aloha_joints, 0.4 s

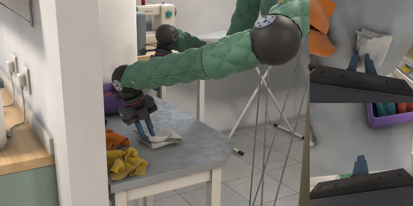R joints 1 24 -23 125 20 -99 18, 563 -183 101, 23 6 -97, 26 -97 0, 0. L joints 58 35 -88 89 81 -81 -26, 681 125 32, -33 -6 -94, -93 -16 33, 20. Torso joints 891. Base. Camera 1019 1442 560, -25 -92 -30, -96 27 -2
[1.004, 0.608, -1.538, 1.558, 1.410, -1.420, -0.453, 0.18, 0.010, 0.427, -0.398, 2.174, 0.347, -1.736, 0.323, 0.00, 0.891, 0.000, 0.000, 0.000]

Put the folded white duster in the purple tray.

[1.013, 0.603, -1.529, 1.536, 1.397, -1.411, -0.471, 0.21, 0.010, 0.427, -0.397, 2.175, 0.347, -1.736, 0.323, 0.00, 0.891, 0.000, 0.000, 0.000]
